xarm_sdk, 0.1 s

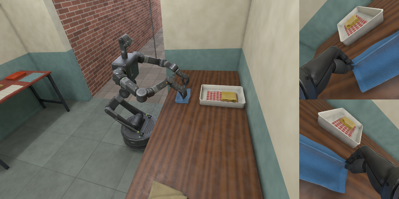R 617 -101 61, 10 6 -99, 100 0 10, 0, tips 16 39 125, 22 51 126, 4 49 126, -13 47 122, -28 49 109. L 607 119 60, 10 -5 -99, -99 0 -10, 0, tips 15 -37 126, 22 -48 125, 4 -48 126, -12 -47 122, -27 -49 110. Base. Camera 826 -1386 986, -33 75 -58, 94 31 -13
right.set_servo_cartesian([617.0, -101.4, 61.4, 174.4, -3.4, 90.4])
right.set_gripper_position(0)
right.move_thumb(15.7, 39.1, 125.2)
right.move_index(21.7, 51.2, 125.9)
right.move_middle(4.2, 49.0, 125.6)
right.move_ring(-12.6, 47.2, 121.7)
right.move_little(-27.9, 48.5, 109.1)
left.set_servo_cartesian([607.1, 119.2, 59.9, -174.1, -2.8, -90.1])
left.set_gripper_position(0)
left.move_thumb(15.0, -37.3, 125.8)
left.move_index(21.7, -48.4, 124.9)
left.move_middle(3.9, -48.3, 125.8)
left.move_ring(-12.3, -47.2, 121.9)
left.move_little(-27.0, -48.6, 109.7)
base.move(0.0, 0.0, 0.0)

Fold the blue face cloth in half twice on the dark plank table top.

right.set_servo_cartesian([627.8, -100.1, 49.5, 179.0, -3.4, 90.2])
right.move_thumb(16.7, 56.4, 119.1)
right.move_index(20.4, 41.3, 122.1)
right.move_middle(4.4, 44.0, 123.1)
right.move_ring(-12.6, 48.0, 121.7)
left.set_servo_cartesian([618.0, 120.0, 48.9, -178.7, -2.8, -89.9])
left.move_thumb(17.0, -57.9, 118.8)
left.move_index(20.4, -40.8, 121.7)
left.move_middle(4.5, -42.5, 122.9)
left.move_ring(-12.3, -47.4, 121.9)
left.move_little(-27.0, -49.1, 109.6)
base.move(0.1, 0.0, 0.0)
